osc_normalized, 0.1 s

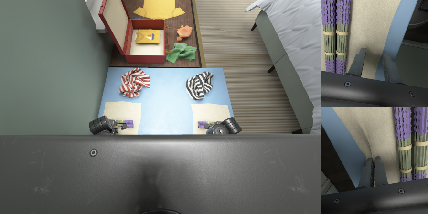R 272 -325 813, 0 0 -100, 100 -4 0, 4. L 272 264 843, 0 0 -100, -100 4 0, 34. Base. Head 0 66. Camera 109 1 1617, 41 0 -91, 0 -100 0

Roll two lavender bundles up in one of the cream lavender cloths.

[0.000, 0.000, 0.000, 0.000, 0.000, 0.000, 0.97, 0.000, 0.000, 0.000, 0.000, 0.000, 0.000, 0.39, 0.000, 0.000, 0.000, 0.000, 0.000]
